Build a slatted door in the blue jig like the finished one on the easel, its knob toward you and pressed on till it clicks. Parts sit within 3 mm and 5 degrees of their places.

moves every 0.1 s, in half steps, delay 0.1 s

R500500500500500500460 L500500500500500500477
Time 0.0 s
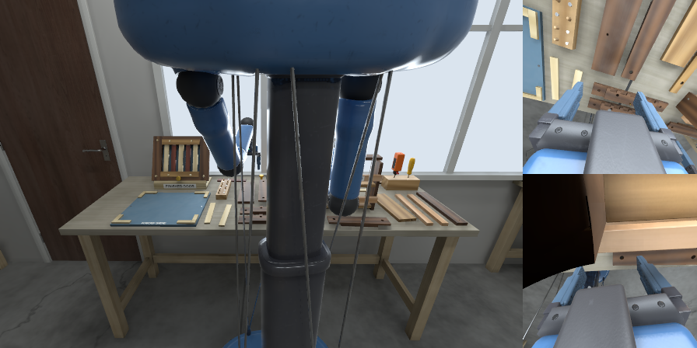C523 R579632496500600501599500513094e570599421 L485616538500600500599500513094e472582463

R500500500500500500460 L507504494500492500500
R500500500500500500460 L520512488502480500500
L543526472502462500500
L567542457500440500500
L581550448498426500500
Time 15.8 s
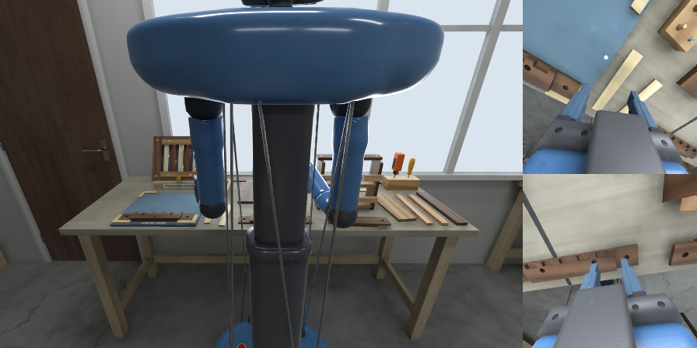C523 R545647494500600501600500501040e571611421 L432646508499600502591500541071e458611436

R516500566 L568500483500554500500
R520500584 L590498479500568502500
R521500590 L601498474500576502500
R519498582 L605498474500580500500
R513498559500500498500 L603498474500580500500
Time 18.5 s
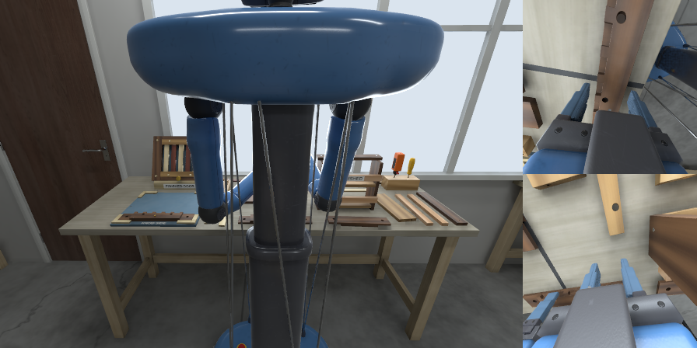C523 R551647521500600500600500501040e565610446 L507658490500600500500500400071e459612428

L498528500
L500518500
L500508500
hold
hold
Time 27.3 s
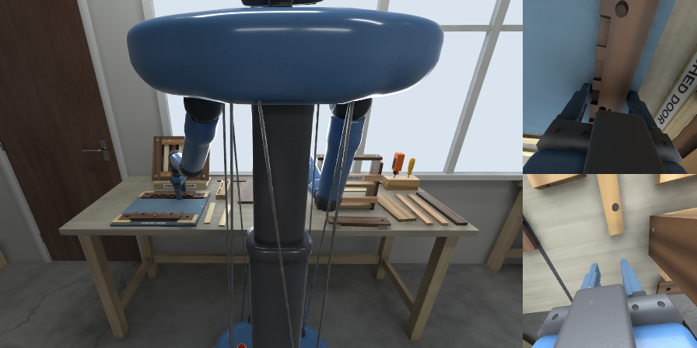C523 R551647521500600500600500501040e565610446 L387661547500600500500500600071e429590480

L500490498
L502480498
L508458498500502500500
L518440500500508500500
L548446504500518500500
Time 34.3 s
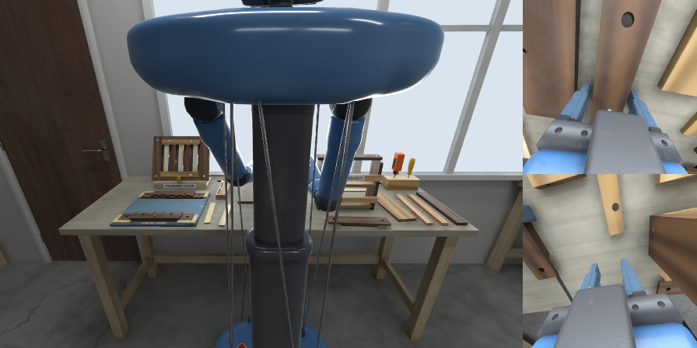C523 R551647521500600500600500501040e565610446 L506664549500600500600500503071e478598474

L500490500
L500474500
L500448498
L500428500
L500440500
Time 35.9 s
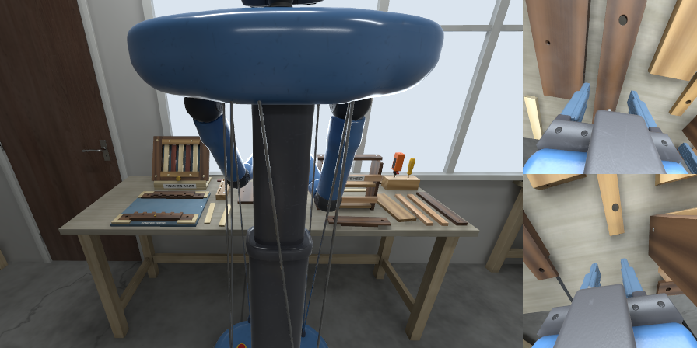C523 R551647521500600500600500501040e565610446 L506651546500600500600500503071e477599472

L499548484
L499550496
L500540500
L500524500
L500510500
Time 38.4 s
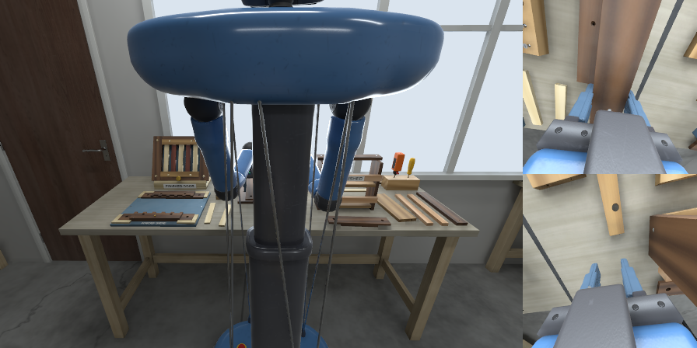C523 R551647521500600500600500501040e565610446 L485646534501600501600499503056e468606459

L388500456500502502500
L388500456
L388502456502500502500
L386502457502502502500
L386500457502502502500
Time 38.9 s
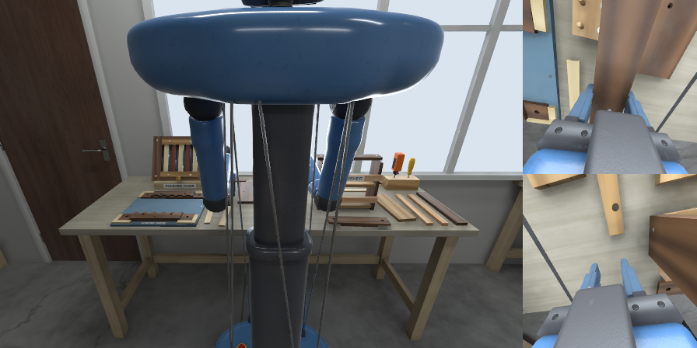C523 R551647521500600500600500501040e565610446 L454647521501600503600499502056e460610444

L387500459
L387500459
L389502458502500502500
L400510462
L415520467500502502500
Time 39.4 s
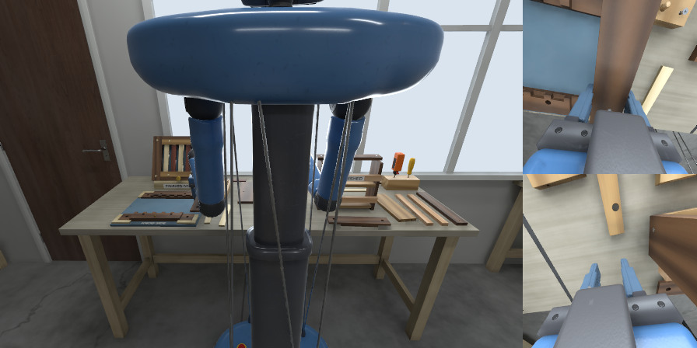C523 R551647521500600500600500501040e565610446 L424647509501600505600499501056e457611437

L444534479
L472544492
L489536498
L498522500
L500508500
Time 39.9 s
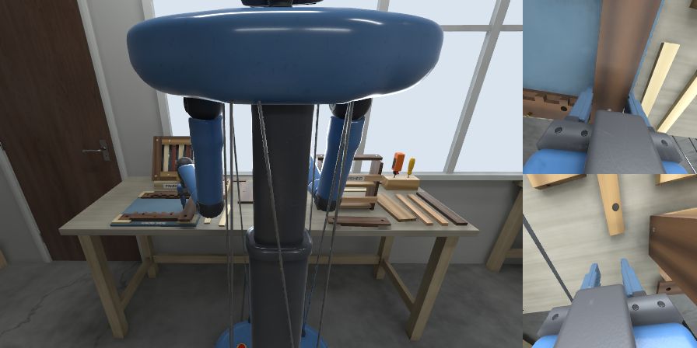C523 R550647521500600500600500501040e565610446 L414656505500600504600500500056e456611436

hold
hold
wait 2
L500502500
L498504500
L498506500
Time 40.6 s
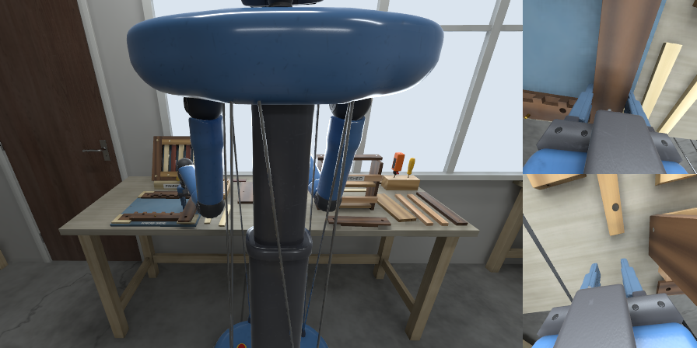C523 R551647521500600500600500501040e565610446 L414657505500600504600500500056e456611436

L498506500
L500508498
L499508496
L499510496498500498500
L498498500500500500500
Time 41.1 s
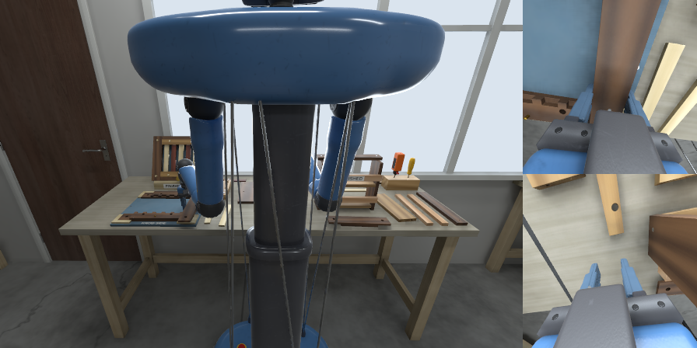C523 R551647521500600500600500501040e565610446 L414658505500600503600500500056e456611436

hold
L500498500
hold
hold
hold
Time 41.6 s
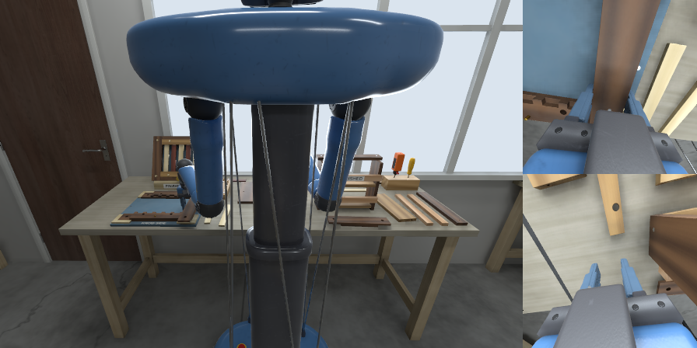C523 R550647521500600500600500501040e565610446 L413658505500600503600500500056e456611437

L500492500498500500500
L500486498496500501500
L501486496490500500500
L503488495485500499500
L502492498490502500500
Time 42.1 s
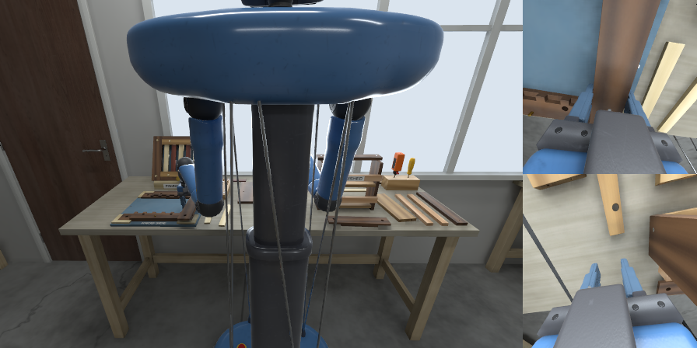C523 R551647521500600500600500501040e565610446 L413656505500600499600500500056e455611438

hold
L500498500500500500500
hold
hold
hold
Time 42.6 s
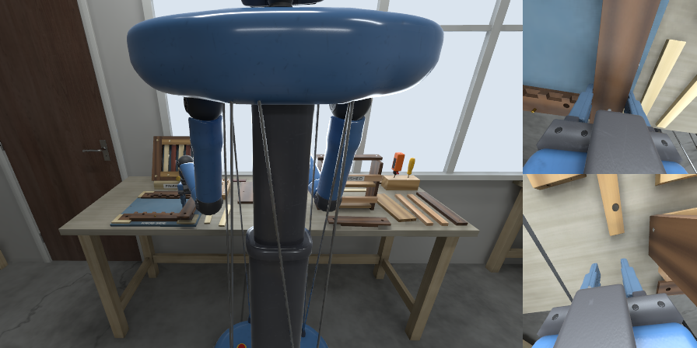C523 R551647521500600500600500501040e565610446 L414655505500600495600500500056e454611440

L500502500
L500506498504498499500
L500508498
L500508500
L500506502
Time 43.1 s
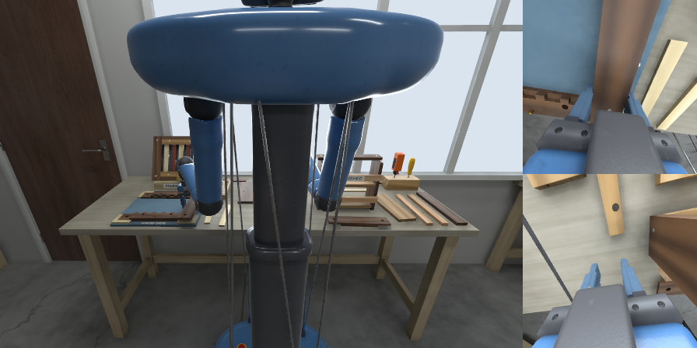C523 R551647521500600500600500501040e565610446 L413657504500600496600500501056e454611439

L501504506502500500500
L501504506504500499500
L498506502506500501500
L498508498508500500500
L497508497
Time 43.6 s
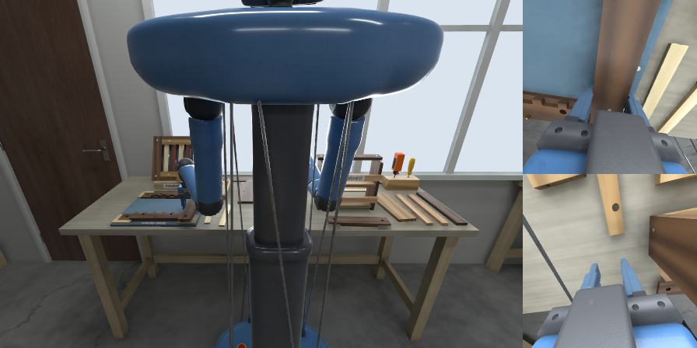C523 R551647521500600500600500501040e565610446 L413659505500600499600500501056e455611439

L497512497
L497516497
L498500500
L500498498
hold
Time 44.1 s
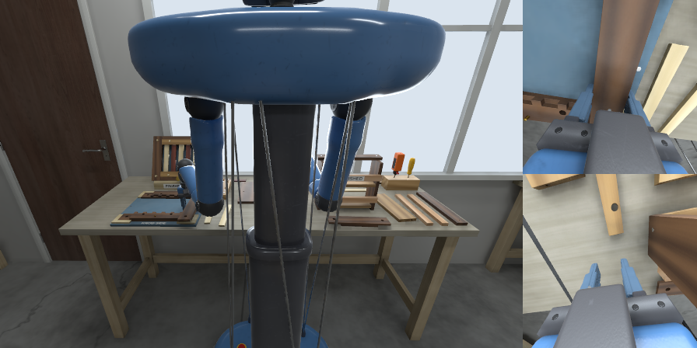C523 R551647521500600500600500501040e565610446 L413659505500600500600500501056e455611438

hold
hold
hold
L502494500
L502490500504500501500
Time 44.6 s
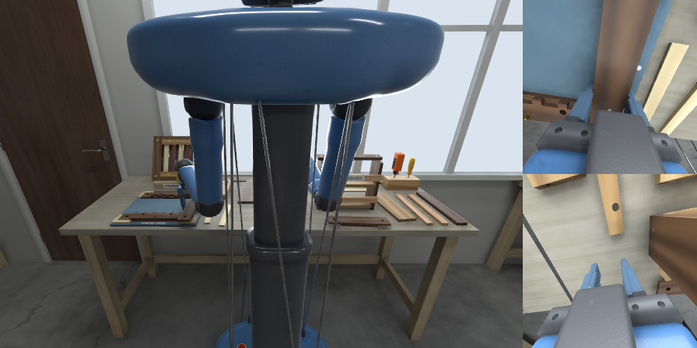C523 R551647521500600500600500501040e565610446 L413659505500600501600500501056e455611438

L502490502506502501500
L502490502506502501500
hold
L500496500502500500500
L500498500502500500500
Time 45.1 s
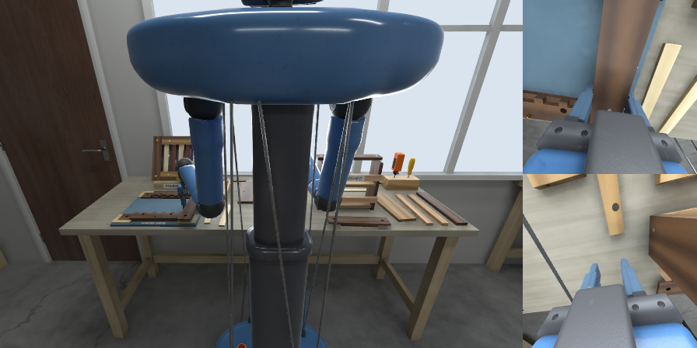C523 R551647521500600500600500501040e565610446 L414657505500600505600500500056e456611436

hold
hold
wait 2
L502500500
hold
hold
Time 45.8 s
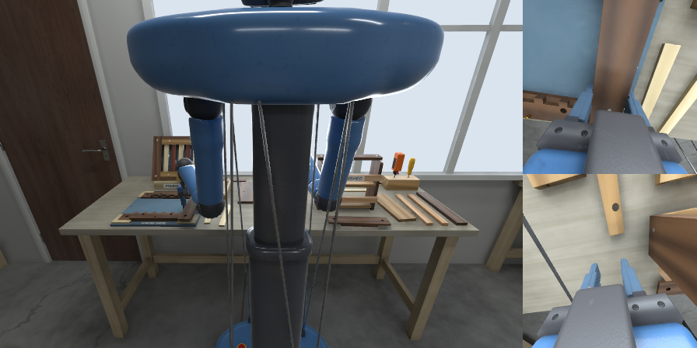C523 R551647521500600500600500501040e565610446 L414657505500600506600500500056e456611436

hold
L500492498
L500484498
L500470500
L500456500
L500458500
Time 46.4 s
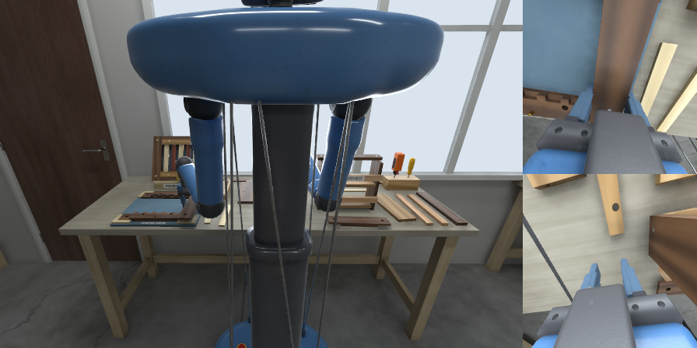C523 R551647521500600500600500501040e565610446 L414653505500600506600500500056e456611436

L500468500
L500482500
hold
hold
hold
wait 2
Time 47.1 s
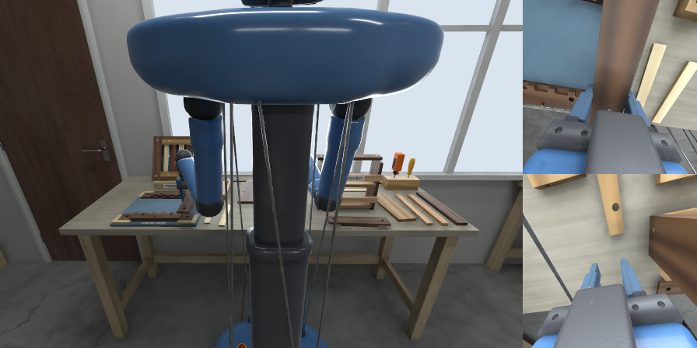C523 R551647521500600500600500501040e565610446 L414647505500600506600500500056e455611438

hold
L500508500502500500500
L500520500504500499500
L500534500
L500542500504500501500
L500534500
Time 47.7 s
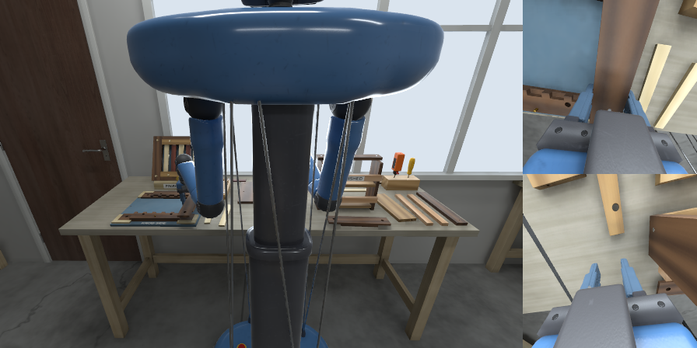C523 R551647521500600500600500501040e565610446 L414652505500600507600500500056e456611436

L500520500
hold
L500500500
hold
hold
L500498498
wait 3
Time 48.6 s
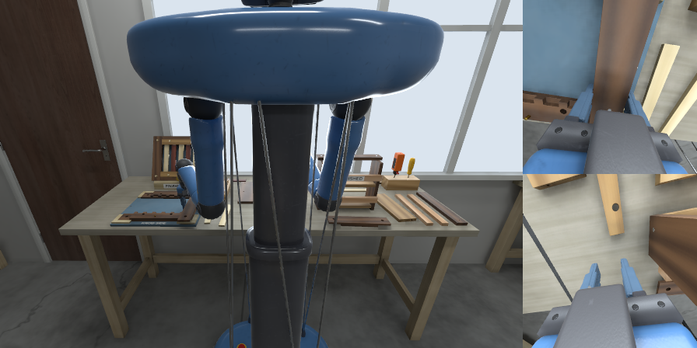C523 R551647521500600500600500501040e565610446 L414657505500600509600500500056e457611434

L500500500
L500504500
L500508500500500498500
L500508498
L499506496
L501506494500500500500
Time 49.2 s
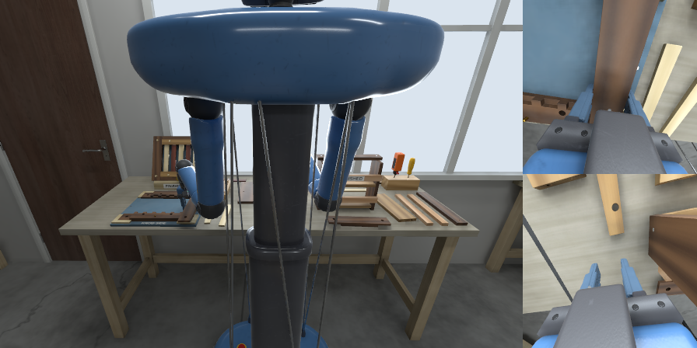C523 R551647521500600500600500501040e565610446 L413658505500600508600500500056e457611435

L498508492498500500500
L499508494494500499500
L498508500
L497512503498500500500
L497514503
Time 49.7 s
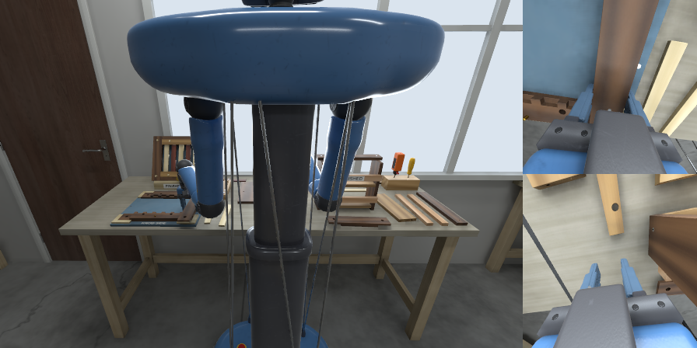C523 R551647521500600500600500501040e565610446 L413659504500600504600500500056e456611436

L498500500
L500500500502500500500
hold
L500500500
hold
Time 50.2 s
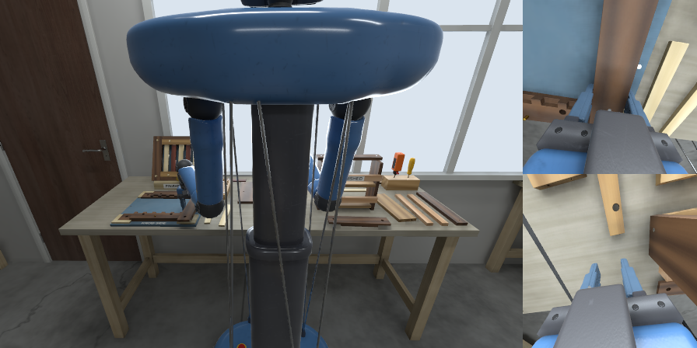C523 R550647521500600500600500501040e565610446 L413659505500600503600500500056e456611436

hold
L500492500
L500486500
L500484500496500501500
L502484500494500499500
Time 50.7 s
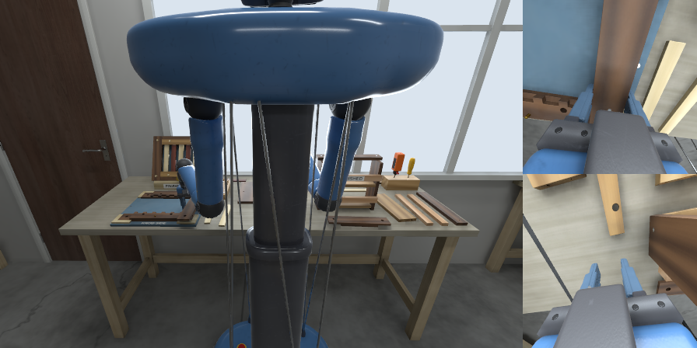C523 R550647521500600500600500501040e565610446 L413657504500600503600500500056e456611436

L502488500494500499500
L500496500498500500500
hold
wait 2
L502500500
L502504500504500499500
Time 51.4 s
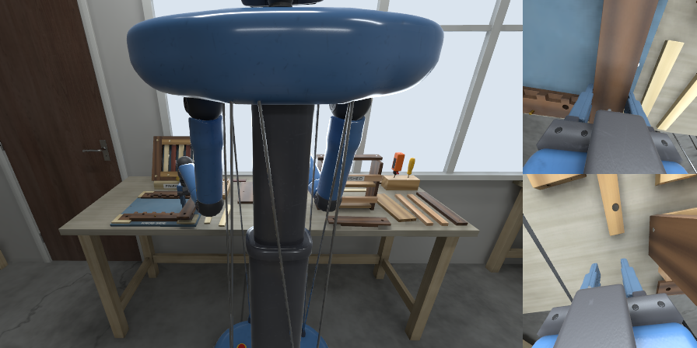C523 R551647521500600500600500501040e565610446 L413656505500600500600500500056e455611438

L500508500
L500508500502500502500
L500506502502500502500
L501504506
L499504506504500499500
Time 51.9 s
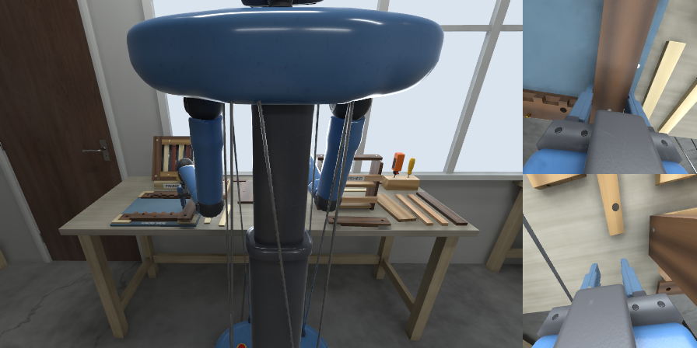C523 R551647521500600500600500501040e565610446 L414657505500600502600500500056e456611437

L498506502506500501500
L498508498506500501500
L497508497
L497512497504500499500
L498500500500500500500
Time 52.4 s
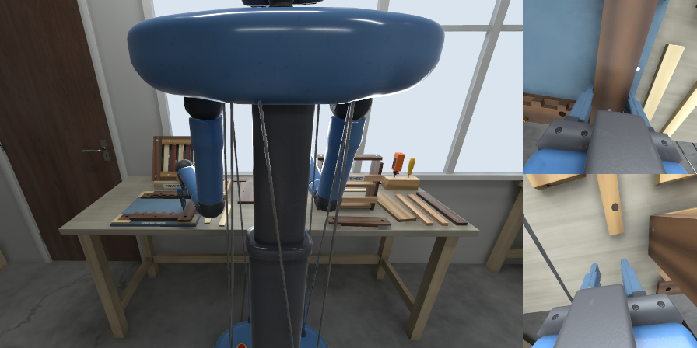C523 R551647521500600500600500501040e565610446 L413658506500600506600500500056e456611436

L500500498500500500500
hold
hold
hold
hold
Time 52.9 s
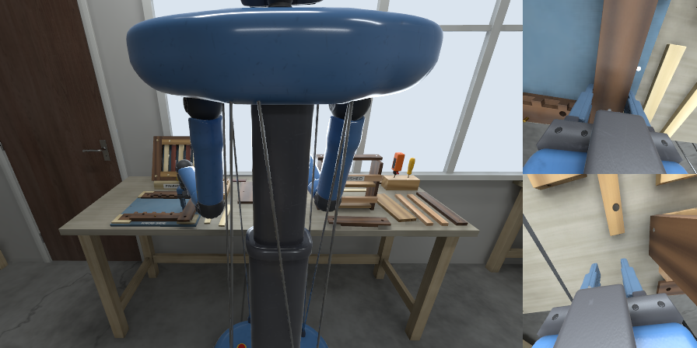C523 R550647521500600500600500501040e565610446 L413659505500600506600500500056e456611436

hold
hold
hold
L500500500502500500500
hold
hold
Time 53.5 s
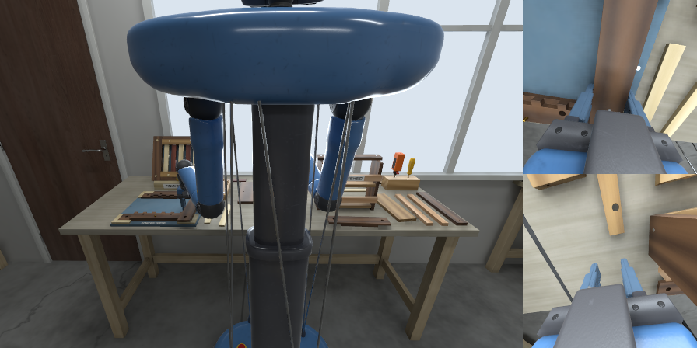C523 R551647521500600500600500501040e565610446 L413659505500600506600500500056e456611435

L500494500
L500486502
L501484512504500499500
L501486524506500501500
L501492533508500500500
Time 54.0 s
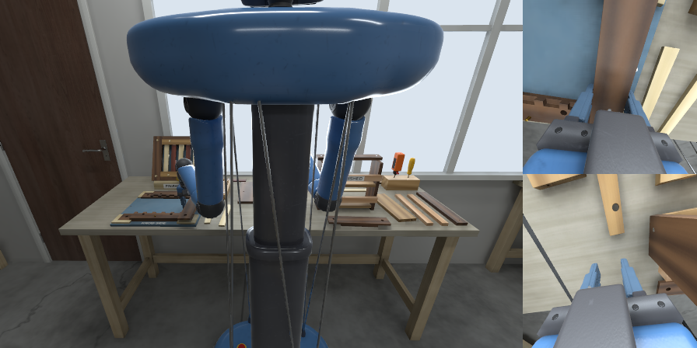C523 R551647521500600500600500501040e565610446 L413657506501600507600499500056e456611436

L502496536508502500500
L502500528506502501500
L501502516
L501500506502500500500
L500498502
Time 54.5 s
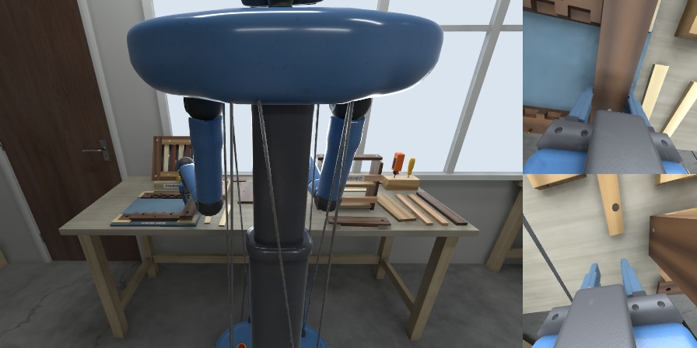C523 R551647521500600500600500501040e565610446 L414656514500599513600500499056e455611439

hold
hold
hold
L500502500
L500506498
L500508498500498500500
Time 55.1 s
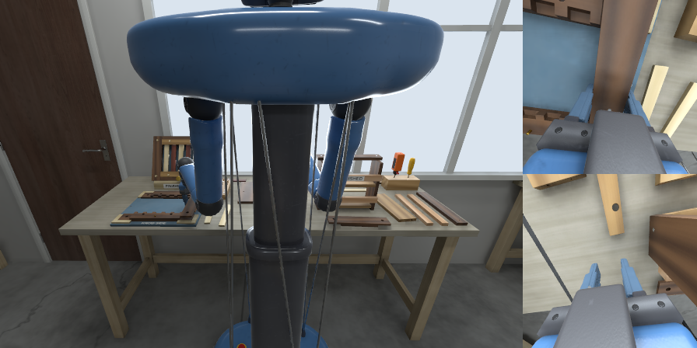C523 R551647521500600500600500501040e565610446 L413657514500599513600500499056e454611439

L500506500
L502504498
L501504496498500500500
L499504496496500501500
L500504498494500501500
